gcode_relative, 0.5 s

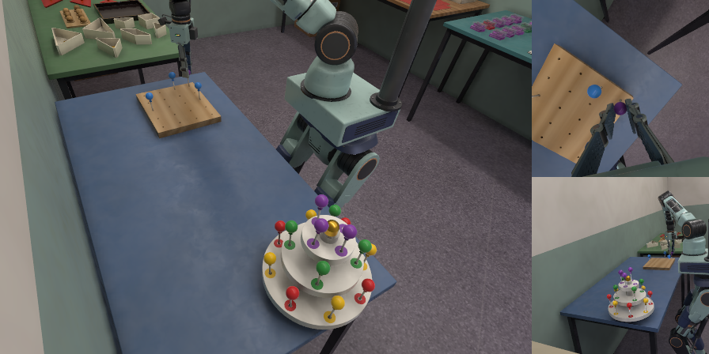R 275 -519 92, 0 0 -100, -63 -78 0, 24. Base. Camera 648 637 701, -40 -59 -70, -86 51 7

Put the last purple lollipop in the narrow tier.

G91 G1 X4.0 Y9.6 Z44.1 A0.0 B0.0 C0.0 S20.4
